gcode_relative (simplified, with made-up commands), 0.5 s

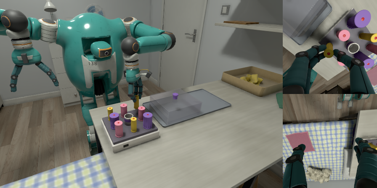R 377 -311 1034, 0 0 -100, 0 100 0, 126, tips 0 -75 146, 12 74 147, -12 74 147. L 479 79 938, 4 8 -100, 69 -72 -3, 16, tips 0 16 145, 12 -17 147, -12 -16 147. Base. Camera 1099 -186 1310, -80 38 -46, 43 91 0

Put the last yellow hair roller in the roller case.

T2 G91 G1 X0.0 Y0.3 Z-30.2 A0.0 B0.0 C0.0 S0.8
T2 M100 (thumb) 0.0 0.5 1.2
